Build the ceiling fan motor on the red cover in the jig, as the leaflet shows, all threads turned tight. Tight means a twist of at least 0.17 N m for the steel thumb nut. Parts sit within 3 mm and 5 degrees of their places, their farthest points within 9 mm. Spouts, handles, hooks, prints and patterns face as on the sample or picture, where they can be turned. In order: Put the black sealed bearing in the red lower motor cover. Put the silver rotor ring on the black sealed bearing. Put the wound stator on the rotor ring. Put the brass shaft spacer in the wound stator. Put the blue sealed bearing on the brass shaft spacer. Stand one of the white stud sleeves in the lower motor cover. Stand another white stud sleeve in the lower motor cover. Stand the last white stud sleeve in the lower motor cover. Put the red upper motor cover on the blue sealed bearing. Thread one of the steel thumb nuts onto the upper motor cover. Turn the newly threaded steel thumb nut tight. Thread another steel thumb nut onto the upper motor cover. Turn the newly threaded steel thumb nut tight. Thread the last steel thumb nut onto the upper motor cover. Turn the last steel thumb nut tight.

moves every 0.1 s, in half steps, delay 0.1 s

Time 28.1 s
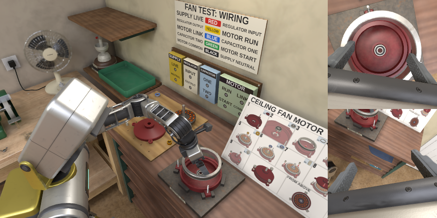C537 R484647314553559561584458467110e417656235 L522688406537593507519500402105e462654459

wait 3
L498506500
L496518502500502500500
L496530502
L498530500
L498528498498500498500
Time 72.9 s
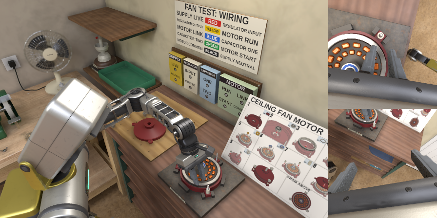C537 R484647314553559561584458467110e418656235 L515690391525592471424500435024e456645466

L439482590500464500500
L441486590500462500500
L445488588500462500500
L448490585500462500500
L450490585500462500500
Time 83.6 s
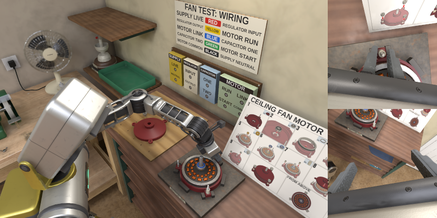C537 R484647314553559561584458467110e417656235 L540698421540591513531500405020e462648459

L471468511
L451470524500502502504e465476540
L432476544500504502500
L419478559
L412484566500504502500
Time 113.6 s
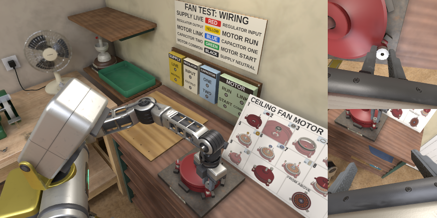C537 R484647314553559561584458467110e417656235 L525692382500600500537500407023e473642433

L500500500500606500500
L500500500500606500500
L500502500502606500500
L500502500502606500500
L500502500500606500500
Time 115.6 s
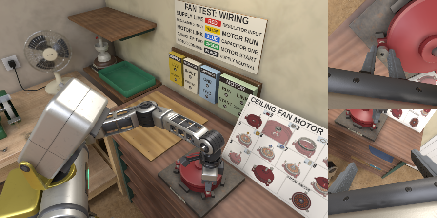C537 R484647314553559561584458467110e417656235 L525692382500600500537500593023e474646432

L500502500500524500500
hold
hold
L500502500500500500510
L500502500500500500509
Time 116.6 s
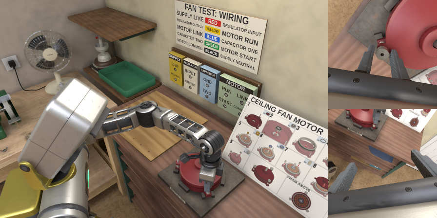C537 R484647314553559561584458467110e417656235 L525692382500600500514500599032e474646432

L500500500500388498500
L500500500500388500500
L500500500500388500500
L500500500500388500500
L500500500498390500500
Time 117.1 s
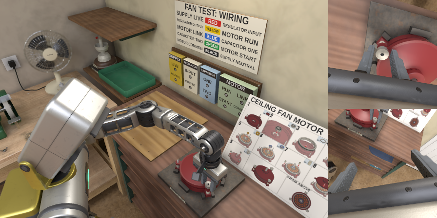C537 R484647314553559561584458467110e417656235 L525692382500600501422500563032e473645432

L500500500500388500500
L500500500500388500500
L500500500500388498500
L500500500500388498500
L500500500500388500500
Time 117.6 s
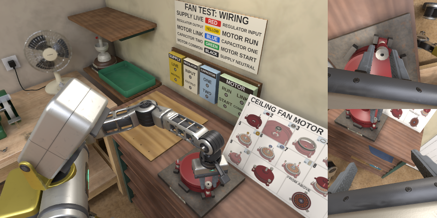C537 R484647314553559561584458467110e417656235 L525692382500600500406500466032e473644433

L500500500500390500500
L500500500500390500500e498488500
L500500500500388500500
L502500500500388500500
L500500500500388500500
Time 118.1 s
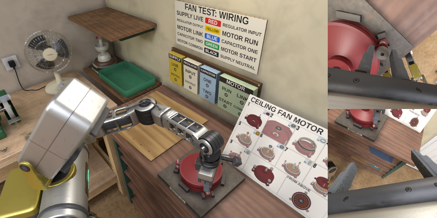C537 R484647314553559561584458467110e417656235 L525692382500600500480500402032e473642432

L500500500500388500500
L500500500500388500500
L500500500500388500500
L500500500500388500500
L500500500500390500500
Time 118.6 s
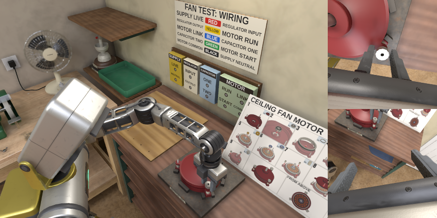C537 R484647314553559561584458467110e417656235 L525692382500600500574500433032e473641432

L500500500500390500500
L500500500500388500500
L500500500500388500500
L500500500500396500500
L500500500500434500500
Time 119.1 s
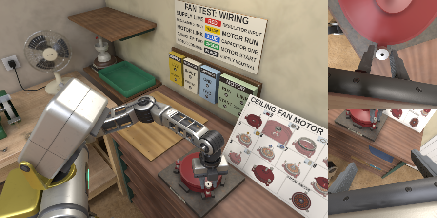C537 R484647314553559561584458467110e417656235 L525692382500600500596500528032e473639432

hold
L500500500500496500500
L500500500500500500468
hold
hold
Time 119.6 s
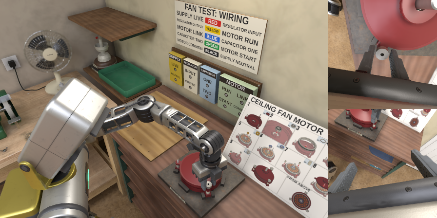C537 R484647314553559561584458467110e417656235 L525692382500600500589500546023e473639432

hold
L500500500500508500500
L500500500500546500500
L500500500500586500500
L500500500500606500500
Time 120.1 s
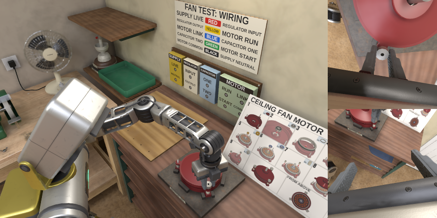C537 R484647314553559561584458467110e417656235 L525692382500600500599500515023e473640432

L500500500500612500500
L500500500500612500500
L500500500500612500500
L500500500500612500500
L500500500500612500500
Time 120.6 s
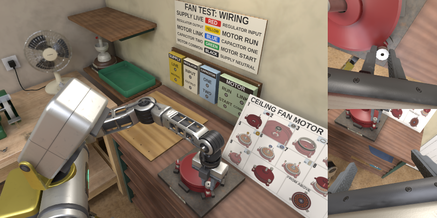C537 R484647314553559561584458467110e417656235 L525692382500600500564500423023e473642433

L500500500500612500500
L500500500500612500500
L500500500500612500500
L500500500500612500500
L500500500500612500500
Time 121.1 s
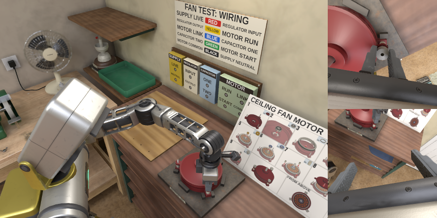C537 R484647314553559561584458467110e417656235 L525693382500600500467500405023e473643433

L500500500500612500500
L500500500500612500500
L500500500500612500500
L500500500500612500500
L500500500500612500500
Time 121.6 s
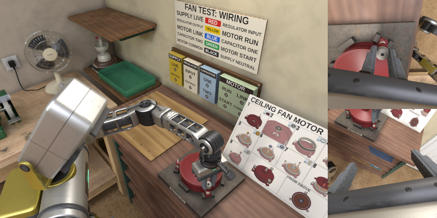C537 R484647314553559561584458467110e417656235 L525693382500600500402500479023e473644433

L500500500500612500500
L500500500500612500500
L500500500500612500500
L500500500500612500500
L500500500500612500500
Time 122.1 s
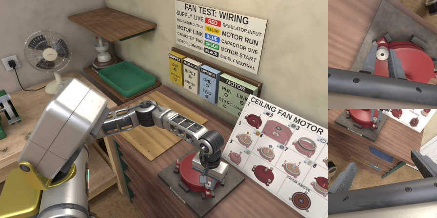C537 R484647314553559561584458467110e417656235 L525693382500600500432500573023e473645433

L500500500500612500500
L500500500500612500500
L500500500500612500500
L500500500500612500500
L500500500500604500500
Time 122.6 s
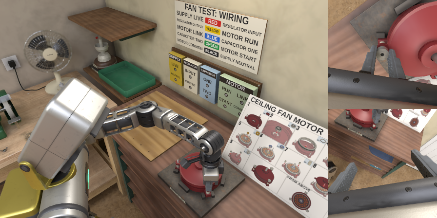C537 R484647314553559561584458467110e417656235 L525693382500600500528500596023e473646433

L500500500500566500500
L500500500500526500500
hold
hold
L500500500500498500510
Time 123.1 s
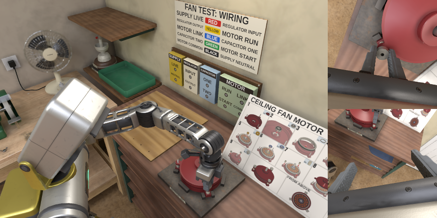C537 R484647314553559561584458467110e417656235 L525693382500600500555500583023e474646433

L500500500500498500509
L500500500500492500500
L500500500500456500500
L500500500500414500500
L500500500500392500500
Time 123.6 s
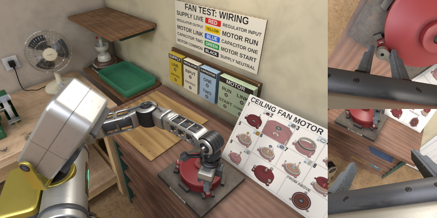C537 R484647314553559561584458467110e417656235 L525693382500600500525500597032e473646433

L500500500500388500500
L500500500500388500500
L500500500500388500500
L500500500500388500500
L500500500500388500500
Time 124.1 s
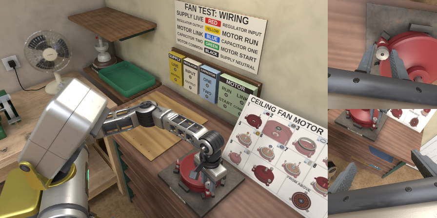C537 R484647314553559561584458467110e417656235 L525693383500600500430500571032e473645433

L500500500500390500500
L500498500500390500500
L500498500500388500500
L500500500500388500500
L500500500500388500500
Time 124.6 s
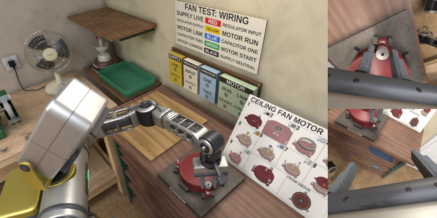C537 R484647314553559561584458467110e417656235 L525693382500600500403500477032e473645432

L500500500500388498500
L500500500500388498500
L500500500500388500500
L500500500500388500500
L500500500500390500500e498488500
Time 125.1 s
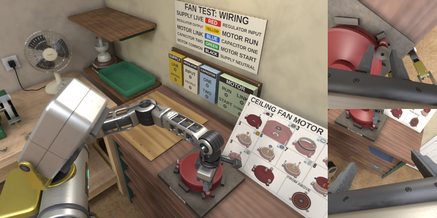C537 R484647314553559561584458467110e417656235 L525693382500600500470500405032e473644433

L500500500500390500500
L500500502500388500500
L500500500500388500500
L500500500500388500500
L500500500500388500500
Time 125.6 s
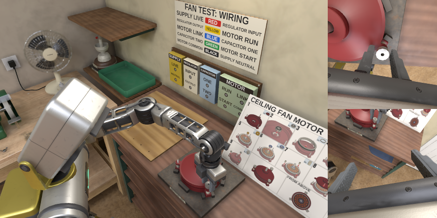C537 R484647314553559561584458467110e417656235 L525693383500600500566500425032e473641432

L500500500500388500500
L500500500500388500500
L500500500500388500500
L500500500500388500500
L500500500500396500500
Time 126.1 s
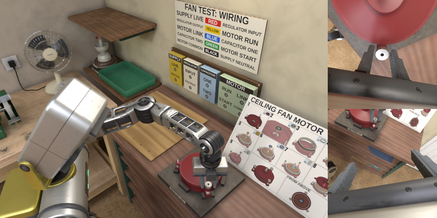C537 R484647314553559561584458467110e417656235 L525693383500600500598500518032e473640432

L500500500500434500500
hold
hold
L500500500500500500468
hold
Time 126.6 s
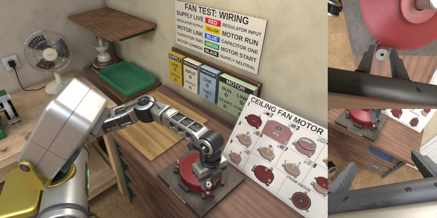C537 R484647314553559561584458467110e417656235 L525693383500600500589500545023e473639432

L500500500
hold
L500500500500508500500
L500500500500546500500
L500500500500588500500
L500500500500608500500
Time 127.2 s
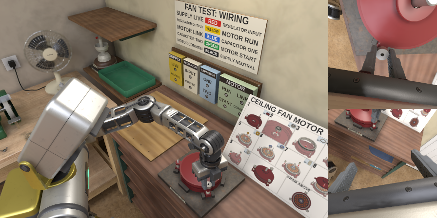C537 R484647314553559561584458467110e417656235 L525693383500600500597500524023e473640432

L500500500500610500500
L500500500500612500500
L500500500500612500500
L500500500500612500500
L500500500500612500500
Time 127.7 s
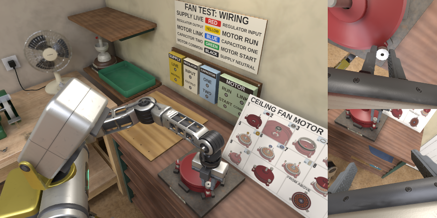C537 R484647314553559561584458467110e417656235 L525693383500600500571500430023e473642433

L500500500500612500500
L500500500500612500500
L500500500500612500500
L500500500500610500500
L500500500500610500500
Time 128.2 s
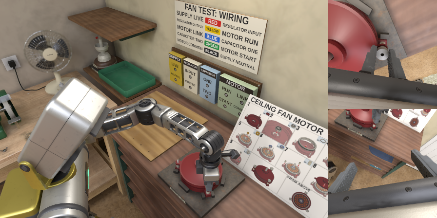C537 R484647314553559561584458467110e417656235 L525693382500600500476500403023e473643433

L500500500500612500500
L500500500500612500500
L500500500500612500500
L500500500500612500500
L500500500500612500500
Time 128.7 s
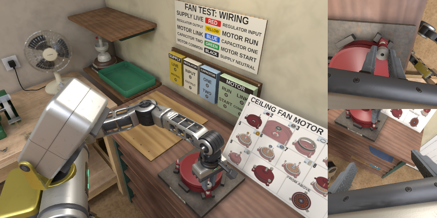C537 R484647314553559561584458467110e417656235 L525693382500600500405500470023e473644433

L500500500502612500500
L500500500502612500500
L500500500500612500500
L500500500500612500500
L500500500502612500500
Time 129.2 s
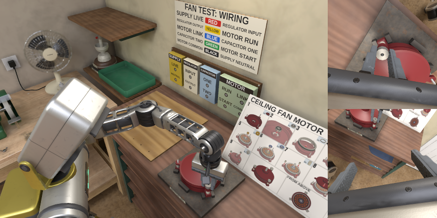C537 R484647314553559561584458467110e417656235 L525693382500600500425500566023e473645433

L500500500500612500500
L500500500500612500500
L500500500500610500500
L500500500500610500500
L500500500500604500500
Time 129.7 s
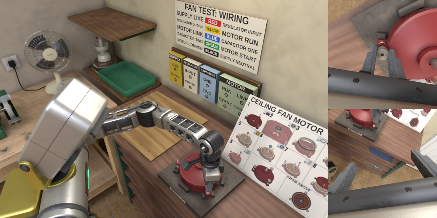C537 R484647314553559561584458467110e417656235 L525693382500600500517500598023e474646433

L500500500500568500500
hold
hold
hold
L500500500500500500510
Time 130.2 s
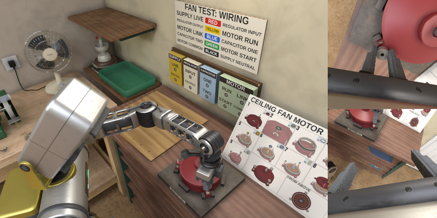C537 R484647314553559561584458467110e417656235 L525693383500600500555500584023e474646433

L500500500500500500509
hold
hold
L500500500500476500500
L500500500500432500500
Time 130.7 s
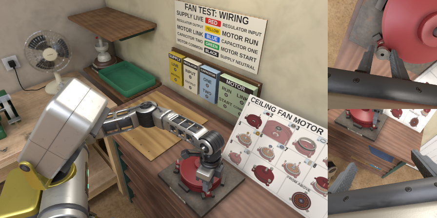C537 R484647314553559561584458467110e417656235 L525693382500600500549500587032e474646433

L500500500500400500500
L500500500500390500500
L500500500500388500500
L500500500500388500500
L500500500500388500500
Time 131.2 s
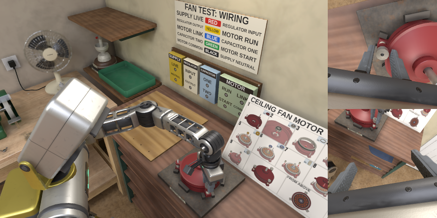C537 R484647314553559561584458467110e417656235 L525693382500600500455500589032e473645433

L500500500500388500500
L500500500500388500500
L500500500500388500500
L500500500500388500500
L500500500500388500500
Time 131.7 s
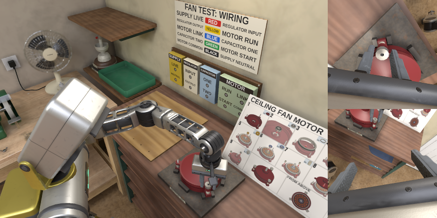C537 R484647314553559561584458467110e417656235 L525693382500600500400500507032e473645433

L500500500500388500500
L500500500500390500500
L500500500500390500500
L500500500500388500500
L500500500500388500500
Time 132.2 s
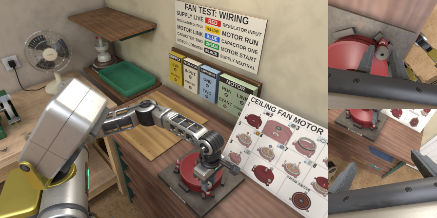C537 R484647314553559561584458467110e417656235 L525693382500600500442500419032e473644433

L500500500500388500500
L500500500500388500500
L500500500500388500500
L500500500500388500500e498488500
L500500502500388500500
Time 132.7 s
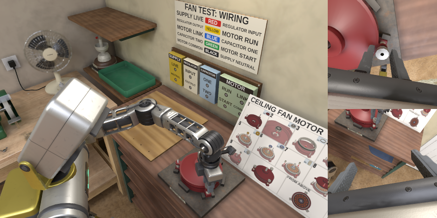C537 R484647314553559561584458467110e417656235 L525693382500600500540500408032e473642433

L500498500500390500500
L500500500500390500500
L500500500500388500500
L500500500500388500500
L500500500500388500500
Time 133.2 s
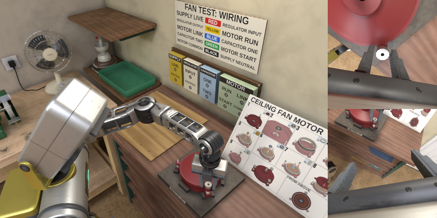C537 R484647314553559561584458467110e417656235 L525693383500600500599500487032e473641433

L500500500500388500500
L500500500500414500500
L500500500500456500500
hold
hold
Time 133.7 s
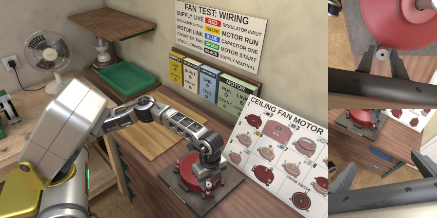C537 R484647314553559561584458467110e417656235 L525693383500600500589500546032e473639432

L500500500500502500468
hold
hold
hold
L500500500500524500500
L500500500500568502500
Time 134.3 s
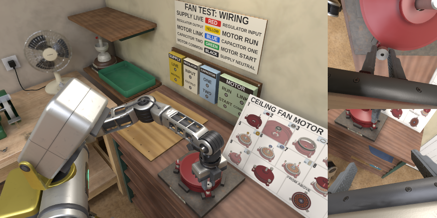C537 R484647314553559561584458467110e417656235 L525693383500600500590499544023e473640432

L500500500500600502500
L500500500500610502500
L500500500500612502500
L500500500500612502500
L500500500500612502500
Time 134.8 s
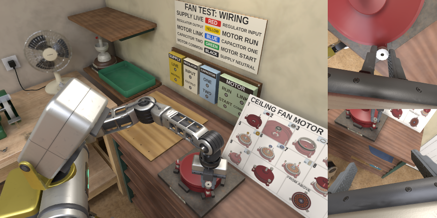C537 R484647314553559561584458467110e417656235 L525693383501600500589499455023e473641433

L500500500500612500500
L500500500502612500500
L500500500502612500500
L500500500502612500500
L500500500502612500500
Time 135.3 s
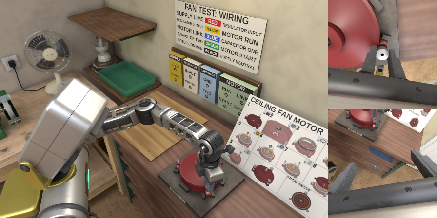C537 R484647314553559561584458467110e417656235 L525693382500600499507499400023e473643433

L500500500502612500500
L500500500502612500500
L500500500502610500500
L500500500502610500500
L500500502502612500500
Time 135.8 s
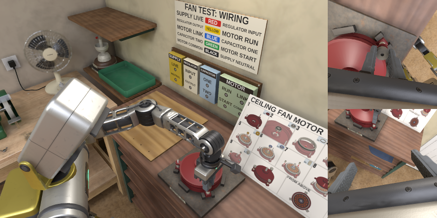C537 R484647314553559561584458467110e417656235 L525693382500600499419499442023e473644433

L500500502500612498500
L500500502500612498500
L500500500500612498500
L500500500500612498500
L500500500500612498500
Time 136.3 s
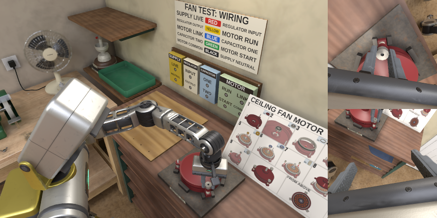C537 R484647314553559561584458467110e417656235 L525693382500600500408500540023e473645432

L500500500500612498500
L500500500500612500500
L500500500500612500500
L500500500500612500500
L500500500500612500500
